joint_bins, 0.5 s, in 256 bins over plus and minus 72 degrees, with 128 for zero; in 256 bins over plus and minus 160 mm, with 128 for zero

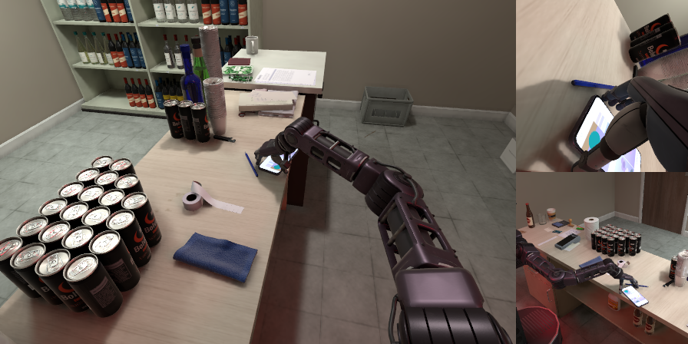R joints -23 79 40 68 67 -60 -17, 368 -689 13, -7 -29 -96, 95 -30 2, 81, tips 13 -10 103, 18 88 105, 3 90 106, -10 90 102, -23 85 87. Torso joints 464. Camera 247 -12 536, 19 -76 -62, -97 -22 -2

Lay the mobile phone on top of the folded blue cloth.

134 140 120 105 151 129 110 255 128 128 128 128 128 128 128 128 128 128 128 128 128 128 128 128
